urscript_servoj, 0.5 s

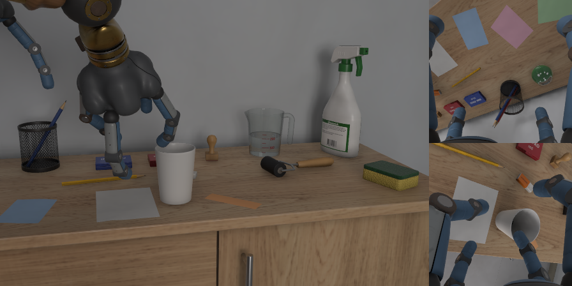R joints -93 39 116 95 -6 -54 34, 638 -22 128, 54 22 -81, 38 -92 0, 63, tips 0 -37 178, 75 0 179, 0 45 182, -75 0 179. L joints 81 27 -104 112 29 -102 3, 515 221 211, 1 -4 -100, -87 49 -2, 195, tips 0 110 179, 110 0 179, 0 -110 179, -110 0 179. Torso joints 640. Camera 25 -562 329, 82 51 -26, 53 -85 1
servoj([-1.6195, 0.6857, 2.0224, 1.6507, -0.1081, -0.9409, 0.5999]) # right
rq_move(173) # right
set_thumb([0.000, -0.037, 0.178]) # right
set_index([0.075, 0.000, 0.179]) # right
set_middle([0.000, 0.045, 0.182]) # right
set_ring([-0.075, 0.000, 0.179]) # right
servoj([1.4125, 0.4756, -1.8181, 1.9565, 0.4984, -1.7769, 0.0489]) # left
rq_move(0) # left
set_thumb([0.000, 0.110, 0.179]) # left
set_index([0.110, 0.000, 0.179]) # left
set_middle([0.000, -0.110, 0.179]) # left
set_ring([-0.110, 0.000, 0.179]) # left
set_torso([0.640])

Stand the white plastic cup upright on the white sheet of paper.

servoj([-1.6187, 0.6857, 2.0218, 1.6499, -0.1085, -0.9407, 0.6002]) # right
rq_move(156) # right
set_thumb([0.000, -0.049, 0.180]) # right
set_middle([0.000, 0.048, 0.181]) # right
servoj([1.4113, 0.4755, -1.8172, 1.9559, 0.4985, -1.7771, 0.0489]) # left
